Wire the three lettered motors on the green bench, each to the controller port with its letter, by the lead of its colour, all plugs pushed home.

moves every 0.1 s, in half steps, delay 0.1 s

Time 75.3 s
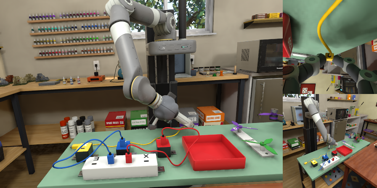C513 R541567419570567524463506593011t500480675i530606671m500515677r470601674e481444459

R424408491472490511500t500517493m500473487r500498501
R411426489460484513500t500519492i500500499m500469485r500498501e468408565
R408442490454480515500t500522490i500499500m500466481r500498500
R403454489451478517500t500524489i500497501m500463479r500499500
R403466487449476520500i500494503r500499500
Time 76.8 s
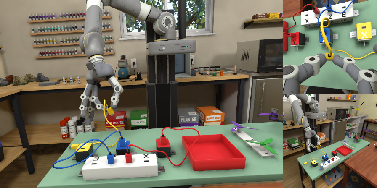C513 R459549408518584448402521501011t500481675i530595676m500515677r470595676e454420513

R411538489470490531500
R428544492475496524500
R449544493483500514500
R472542496493504504500
R487530499498506498500t500522490i500499500m500466481r500499500
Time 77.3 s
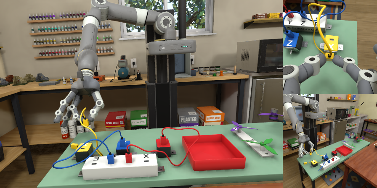C513 R444559406508576436400506495011t500481675i530595676m500515677r470595676e447437521

R498514498t500519492m500469484
Rt500514494i500497502m500477489r500496501
Rt500510497i500498501m500483493r500497501
Ri500499501r500499500
Rt500510496i500501499r500502500
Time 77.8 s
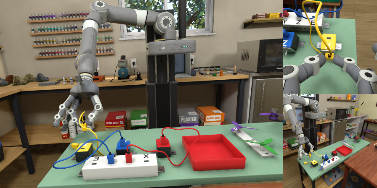C513 R443561406507576435400506497012t500480676i530592678m500515678r470591677e446439521

hold
hold
hold
R502500483
R506500462
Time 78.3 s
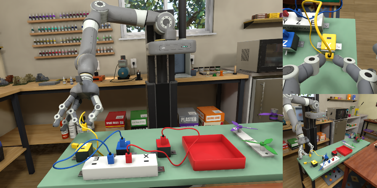C513 R444561404507576435400507497012t500480675i530593676m500515678r470594677e447439520

R507502449
R506502447498500500500
R505502452
R505504458498498500500
R505510468
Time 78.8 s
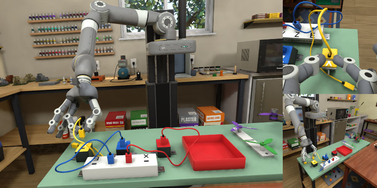C513 R445562390508575435400507495012t500480675i530593676m500515678r470594677e448443509

R504516481
R500516492
R502514498
R500514500
R498512500
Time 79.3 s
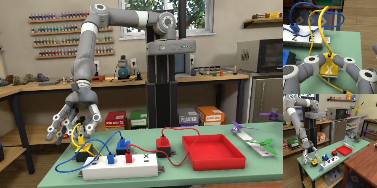C513 R446566388508575435400507495012t500480675i530593676m500515678r470594677e448447506

R500510500
R500508500
R500508502
R500506502
hold
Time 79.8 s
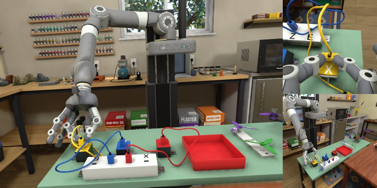C513 R445568389508575434400507496012t500480675i530593676m500515678r470594677e448449506

R502504500t500514495i500501500m500479490r500501499
Rt500516494m500475488
Rt500519492m500471485
R500502500t500522490m500466482
Rt500524489m500463479
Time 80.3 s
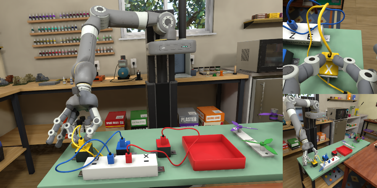C513 R445568389508575434400506496011t500480675i530595676m500515677r470595676e448449506

R500504500
R500506500
R502508500
R502510498
R502512498
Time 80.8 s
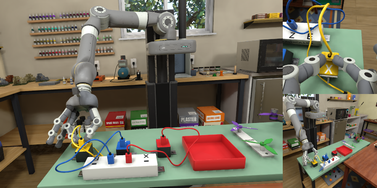C513 R445569389508575434400506496011t500481675i530595676m500515677r470595676e448450506

R502512500
R500514498
R500516498
R502514498
R500514500
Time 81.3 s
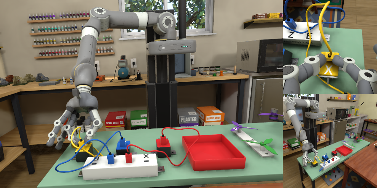C513 R446570388508575434400506496011t500481675i530595676m500515677r470595676e448451506

hold
hold
R500506500
R500498500m500465481
R500496500
R500494500
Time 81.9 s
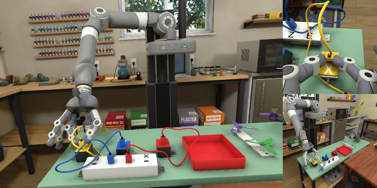C513 R446570388508575435400507496011t500481675i530595676m500515677r470595676e448450506

Rt500518493i500498501m500471486r500498501
R500494500i500499500r500499501
Rt500520491m500468483r500499500
Rt500523490i500501500m500465481
Rt500517493i500501500m500473487
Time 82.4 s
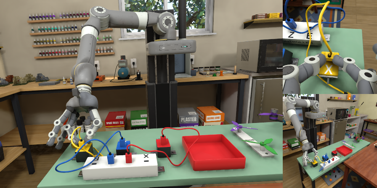C513 R446570388508575435400507496011t500480675i530593677m500515678r470593677e448450505

Rt500506498m500490496r500501500
R500496502t500499500i500499500m500501500
R500498502t500498500m500502500
Rt500497500i500499500m500503500
Rt500496500m500503500
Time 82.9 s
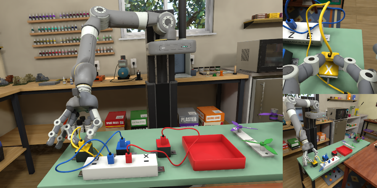C513 R446569388508575435400506496016t500478676i530593677m500518678r470594677e448450506

Rt500493500i500514493m500507500r500514492
Rt500495500i500521489r500517491
R500496502t500498500i500520488r500517490
R494478510i500516489r500516489
R488462521500506500500i500513490r500514489
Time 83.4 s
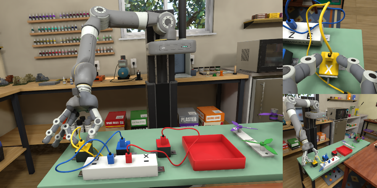C513 R445567389508575434400506496028t500473676i530614665m500524678r470613666e448448507

R481462533501526494500r500512491
R476470540502546489500i500506495
R476484538504556491500
R477496534505560493500
R478506530504560499500i500501499e573432399
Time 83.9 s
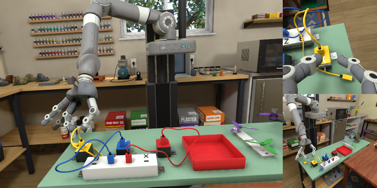C513 R439561398489576436406513531028t500473676i530624658m500525678r470625657e456426498

R480512527505560505500e585450386
R481514523505556511500e587472388
R483520522506552517500e586492392
R485528522504546519500e578516400
R488534517504540519500e567532415
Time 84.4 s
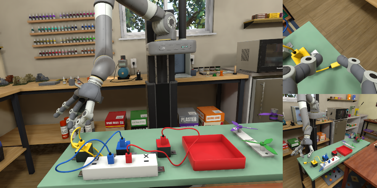C513 R433564406454575453434506575028t500473676i530625657m500525678r470625657e476421471

R492536512505528513500e545540438
R497536507504514507500e524536462
R498526502
R500510502500502502500
R502502500
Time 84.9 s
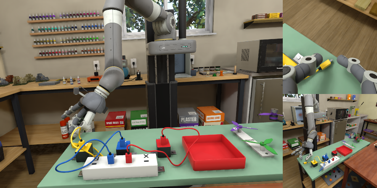C513 R430572409441572464447499585028t500473676i530625657m500525678r470625657e482428463

hold
hold
R502488498498504498500
R505472497491512498500
R511472493487526495500
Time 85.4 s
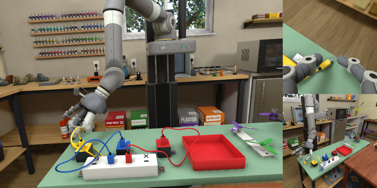C513 R431569408439571464451502587028t500473676i530625657m500525678r470625657e483426463

R513488493488544492500
R510498490494550491500e562504455
R508502490500546492500e555508461
R506502490504542491500e517514484
R505506493506542488500e475526506
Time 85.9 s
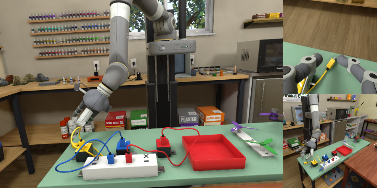C513 R433568407434574484487510599028t500473676i530625657m500525678r470625657e492427456

R503510493507542486500e451540517
R503512493509540484500e453546517
R503512495506538482500e465546510
R503514495505530485500
R502520498504520489500
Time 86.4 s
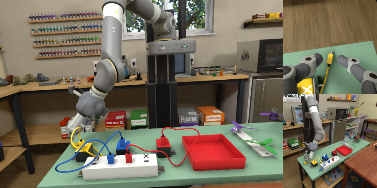C513 R434571406447583514528502596028t500473676i530625657m500525678r470625657e482438459

R502518500503510493500
hold
R500500500
hold
hold
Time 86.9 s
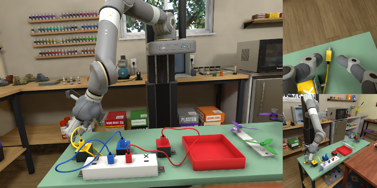C513 R435574405450585517532500595028t500473676i530625657m500525678r470625657e482442459

R500500498500506500500
R500500498498510500500
hold
hold
hold
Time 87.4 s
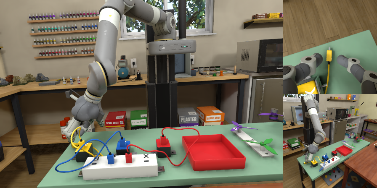C513 R435574405451585519536500593028t500473676i530625657m500525678r470625657e482443458

R500516502501502512500
R500532502501502522500
R504536499500502516500
R502528500500500508500
R498522502
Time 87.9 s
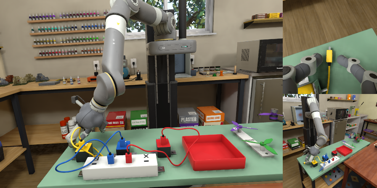C513 R434581406441579520537504593028t500473676i530625657m500525678r470625657e488450453

R500518500500500500500
hold
Rr500499501
hold
hold
Rt500504500m500496500r500500499
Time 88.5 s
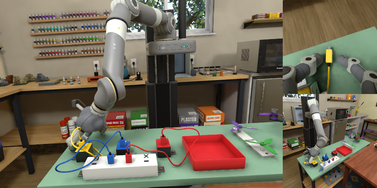C513 R434583405442579520537503593027t500474676i530625657m500524678r470625657e488452453

Rt500508500m500493500r500500499
Rt500504499i500498502m500493498r500499501
R500502500t500509497i500494505m500485495r500497503
Rt500514495i500493506m500478491r500493506
Rt500514495i500492506m500480492r500490508
Ri500492506
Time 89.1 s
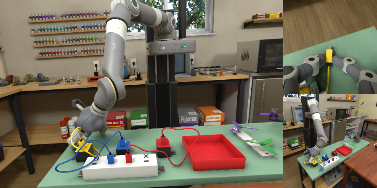C513 R435583406442579521537503593007t500482674i530618662m500513675r470623659e488452453

Rt500512496i500492506m500483493
Ri500492505r500492506
Ri500492505
Ri500492505
R497498497t500515494i500492505m500478490
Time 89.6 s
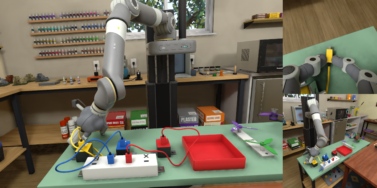C513 R435583406442579521537502593007t500482674i530607670m500513676r470622659e488452453

R501476496t500521490i500492505m500469483
R507448496t500522489i500492504m500468482
R528418496496498501500t500521491i500494503m500470484r500492506
R548400493496498499500t500515494i500494503m500477490r500492505
R565398489490502492500t500510497i500494503m500484494r500492505e512396524
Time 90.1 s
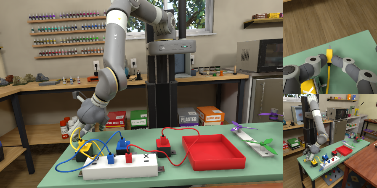C513 R440566405442579518536506593006t500483674i530596676m500513676r470611668e490435454

R575408489482508484500t500513495i500496501m500480491r500492505e501398539
R575422489471518474500t500516493i500499500m500476488r500492505
R575434487466526467500t500518492m500473486r500492505
R573444487462530461500t500521490i500502499m500469483r500493503
R569454486460532458500t500523489m500466481
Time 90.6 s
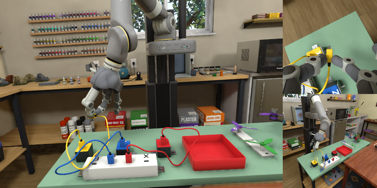C513 R462546401465594501555520581006t500483675i530593677m500513676r470599675e488410468

R562464486460534458500r500497501
R558470487457534456500t500523489r500497501
R556478485455532457500
R550484486456532459500
R544490486459530464500e476490540
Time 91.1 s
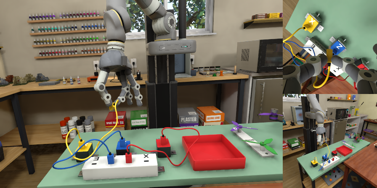C513 R479539396497595468584520550006t500483675i530594676m500513676r470595676e481400485

R538494487465526471500e501486514
R536500488468524475500e535480484
R534504488470522478500e560480459
R534504488475522481500e565488450
R526502486476522485500
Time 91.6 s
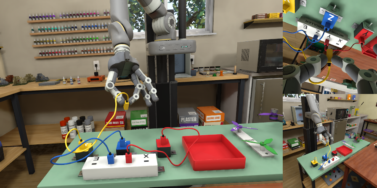C513 R489538392506581441597510524006t500483675i530594676m500513676r470595676e491395479

R527508484474522485500
R535522474468526485500
R543534464465532483500
R541554454471524490500
R532574443481512496500
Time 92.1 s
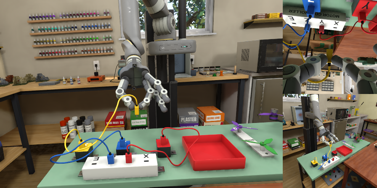C513 R498543385500563422600500500006t500483675i530594676m500513676r470595676e498407463

R520580444489504498500
R510572453
R504556464
R502540475
R503524485
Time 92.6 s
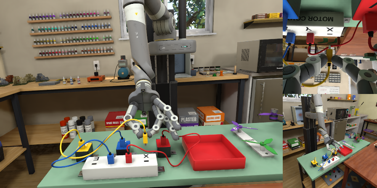C513 R501562372498557418600499497006t500483675i530594676m500513676r470595676e499427452

Rt500522490m500468483
Rt500524489m500466481
hold
hold
R500482498
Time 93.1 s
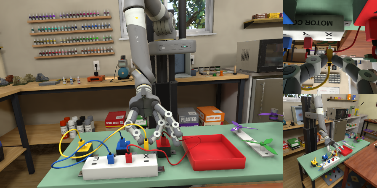C513 R501564371498557418600499497006t500484675i530594676m500513676r470595676e499428451

R500454498
R500424500497494503500t500523489
R500400500495486507500t500518492i500498501m500473487r500498501
R498408498494470510500t500514494m500478490
R497434497493456514500t500517493i500499501m500474488
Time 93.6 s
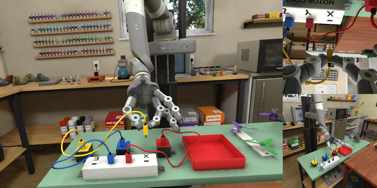C513 R502543370506555416600504509006t500483675i530593677m500513677r470594677e498412460

R495458497493448516500t500520491m500470484r500500501e437490549
R495472497493448516500t500523489i500501500m500466481r500501500e433504546
R496480499496450517500m500465480e448508534
R498484498496452519500i500501499e478504513
R497486497496450519500e513502487
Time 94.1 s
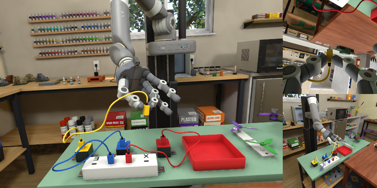C513 R501535370532554422585519548006t500484675i530594677m500513677r470594677e486410469

R499488496499448521500e536502471
R499490496500444527500e535504472
R501490494499440531500e527508475
R499492494498440535500
R499496496498440537500
